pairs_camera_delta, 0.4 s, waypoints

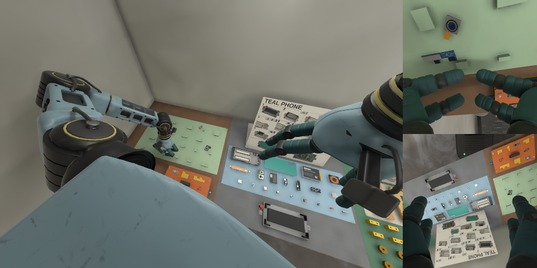R 181 59 236, 0 54 84, -80 -50 33, 112, tips 19 -66 131, 19 66 131, -19 66 131, -19 -66 131. L -192 104 738, -12 70 70, 88 40 -25, 12, tips 19 14 109, 19 -14 109, -19 -15 109, -19 14 109. Base. Camera 718, 0 -54 -84

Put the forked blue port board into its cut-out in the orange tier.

R: position x=+0 y=+0 z=+0 rotation rx=+0.1 ry=+0.0 rz=+0.0 | L: position x=-10 y=-20 z=-1 rotation rx=+2.2 ry=-27.2 rz=-42.6 grip=-2 thumb thumb_x=+0 thumb_y=-1 thumb_z=+0 index index_x=+0 index_y=+1 index_z=+0 middle middle_x=+0 middle_y=+1 middle_z=+0 ring ring_x=+0 ring_y=+0 ring_z=+0 | base forward=+0 left=+0 turn_left=+0.0
